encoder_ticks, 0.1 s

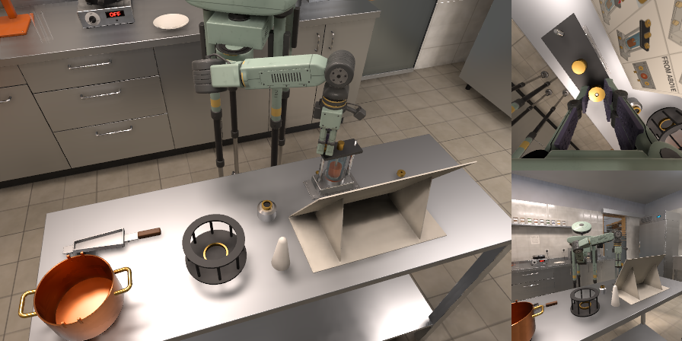R joints 2 117 -79 86 -63 102 0, 579 374 190, 0 0 -100, 100 0 0, 24. Torso joints 617. Base. Camera 1381 363 886, -68 -17 -72, -24 97 0
2069,3379,1154,3024,1328,3208,2045,24,617,0,0,2048

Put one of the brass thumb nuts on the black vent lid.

2072,3383,1153,3028,1331,3208,2394,18,617,0,0,2048
